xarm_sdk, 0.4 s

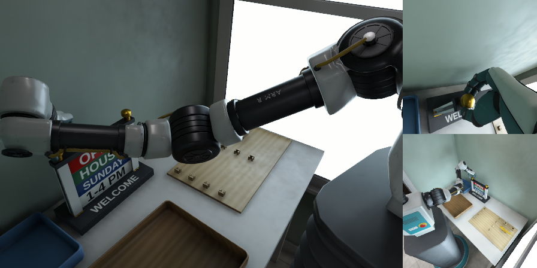R 449 -633 256, 0 0 -100, -35 -94 0, 28, tips 13 24 124, 24 67 125, 6 67 125, -10 43 57, -22 41 51. Base. Camera 478 -2 698, -49 -65 -58, -81 58 3
arm.set_servo_cartesian([449.0, -632.8, 255.8, 180.0, 0.1, -20.7])
arm.set_gripper_position(248)
arm.move_thumb(13.2, 24.4, 124.2)
arm.move_index(23.5, 67.5, 124.8)
arm.move_middle(6.1, 67.3, 125.0)
arm.move_ring(-10.2, 42.6, 56.5)
arm.move_little(-21.6, 41.3, 51.4)
base.move(0.0, 0.0, 0.0)

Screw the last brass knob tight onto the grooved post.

arm.set_servo_cartesian([446.7, -633.5, 256.1, 180.1, -0.1, 26.5])
arm.set_gripper_position(300)
arm.move_thumb(13.4, 21.7, 124.2)
arm.move_index(23.6, 70.6, 124.8)
arm.move_middle(6.1, 70.9, 125.1)
arm.move_ring(-10.2, 41.6, 60.5)
arm.move_little(-21.6, 40.3, 54.4)
base.move(0.0, 0.1, 0.0)
